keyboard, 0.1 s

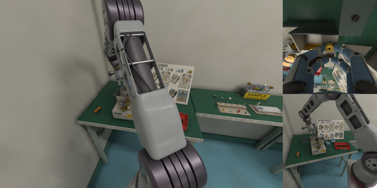R -115 442 683, 29 96 -4, 13 0 99, 19, tips 18 -18 146, 18 17 146, -18 10 144, -18 -10 144. Base. Head -50 37. Camera 1388, 0 60 80, 100 0 0

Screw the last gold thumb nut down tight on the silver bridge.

> r5 s3 q4 x15
